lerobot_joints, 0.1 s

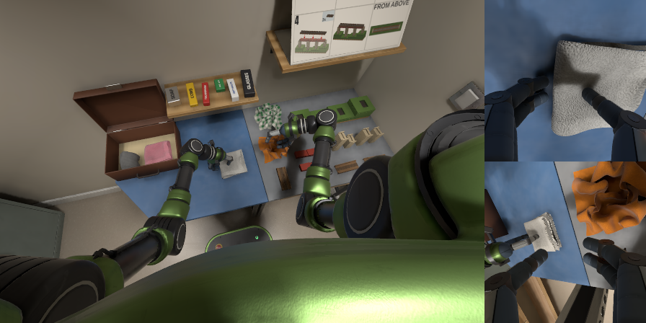R joints 29 5 90 70 -105 90, 489 -258 162, 13 48 -87, -22 -84 -50, 46, tips 0 -32 145, 12 31 147, -12 31 147. L joints -17 11 68 50 -70 92, 497 -11 22, 0 -15 -99, 0 -99 15, 44, tips 0 31 145, 12 -30 147, -12 -30 146. Torso joints 756. Base. Camera 91 -15 939, 40 -10 -91, -24 -97 0
{"right_j1.pos": 29.3, "right_j2.pos": 5.1, "right_j3.pos": 90.1, "right_j4.pos": 70.4, "right_j5.pos": -105.2, "right_j6.pos": 89.7, "right_grip.pos": 37, "right_thumb_x.pos": 0.0, "right_thumb_y.pos": -32.1, "right_thumb_z.pos": 145.3, "right_index_x.pos": 11.5, "right_index_y.pos": 31.5, "right_index_z.pos": 146.9, "right_middle_x.pos": -11.5, "right_middle_y.pos": 31.4, "right_middle_z.pos": 146.9, "left_j1.pos": -17.2, "left_j2.pos": 10.7, "left_j3.pos": 68.1, "left_j4.pos": 49.8, "left_j5.pos": -69.7, "left_j6.pos": 92.4, "left_grip.pos": 35, "left_thumb_x.pos": 0.0, "left_thumb_y.pos": 31.0, "left_thumb_z.pos": 145.2, "left_index_x.pos": 11.5, "left_index_y.pos": -29.7, "left_index_z.pos": 146.6, "left_middle_x.pos": -11.5, "left_middle_y.pos": -29.8, "left_middle_z.pos": 146.3, "t1.pos": 756.4, "forward.pos": 0.0, "left.pos": 0.0, "turn_left.pos": 0.0}

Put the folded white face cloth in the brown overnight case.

{"right_j1.pos": 29.3, "right_j2.pos": 5.1, "right_j3.pos": 90.1, "right_j4.pos": 70.4, "right_j5.pos": -105.2, "right_j6.pos": 89.7, "right_grip.pos": 37, "right_thumb_x.pos": 0.0, "right_thumb_y.pos": -31.5, "right_thumb_z.pos": 145.3, "right_index_x.pos": 11.5, "right_index_y.pos": 31.0, "right_index_z.pos": 146.9, "right_middle_x.pos": -11.5, "right_middle_y.pos": 31.0, "right_middle_z.pos": 146.9, "left_j1.pos": -17.5, "left_j2.pos": 10.8, "left_j3.pos": 67.7, "left_j4.pos": 49.6, "left_j5.pos": -69.4, "left_j6.pos": 92.5, "left_grip.pos": 29, "left_thumb_x.pos": 0.0, "left_thumb_y.pos": 30.0, "left_thumb_z.pos": 145.2, "left_index_x.pos": 11.5, "left_index_y.pos": -28.7, "left_index_z.pos": 146.6, "left_middle_x.pos": -11.5, "left_middle_y.pos": -28.8, "left_middle_z.pos": 146.3, "t1.pos": 756.2, "forward.pos": 0.0, "left.pos": 0.0, "turn_left.pos": 0.0}
